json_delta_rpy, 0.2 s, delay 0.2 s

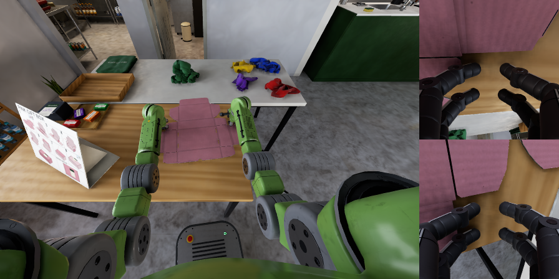R 737 -235 822, 50 -5 -86, 86 0 50, 21, tips 19 -18 145, 18 20 147, -18 20 147, -18 -20 147. L 731 230 826, 49 18 -85, -10 98 15, 21, tips 18 20 147, 18 -18 145, -18 -20 146, -18 20 147. Base. Camera 104 -10 1480, 59 -7 -80, -12 -99 0

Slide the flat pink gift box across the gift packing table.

{"right": {"position": {"x": 1.7, "y": -0.8, "z": -1.6}, "rotation": {"roll": 0.1, "pitch": 0.1, "yaw": 0.0}, "grip": 0.23, "thumb": {"thumb_x": 0.0, "thumb_y": -0.9, "thumb_z": 0.2}}, "left": {"position": {"x": 1.7, "y": -1.2, "z": -2.0}, "rotation": {"roll": 0.1, "pitch": 0.1, "yaw": 0.0}, "grip": 0.23, "index": {"index_x": 0.0, "index_y": -1.0, "index_z": 0.1}}, "base": {"forward": -16.4, "left": 6.2, "turn_left": -0.4}}
